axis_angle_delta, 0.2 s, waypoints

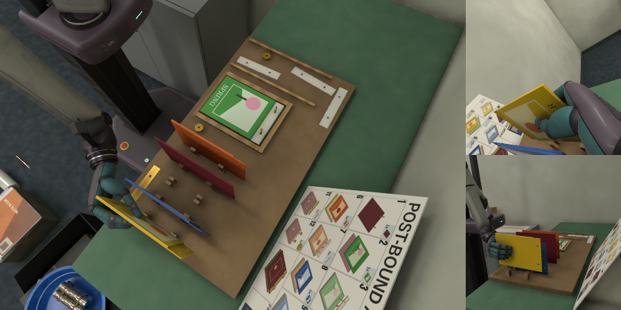R 514 -360 152, 99 -1 -17, -1 -100 0, 1, tips 16 39 124, 21 54 126, 4 54 124, -13 54 121, -28 53 109. Base. Camera 741 -293 702, -21 27 -94, 84 53 -4

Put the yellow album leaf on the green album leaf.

position: -0.1 0.0 0.0; rotation: -0.53 -0.85 -0.01 0.3; gripper: 0.0; thumb: 0.1 1.4 -0.5; index: -0.1 -0.7 -0.3; middle: 0.0 -0.3 -0.1; ring: 0.0 -0.1 0.0; little: 0.1 -0.1 0.0
base: 0.0 0.0 0.0
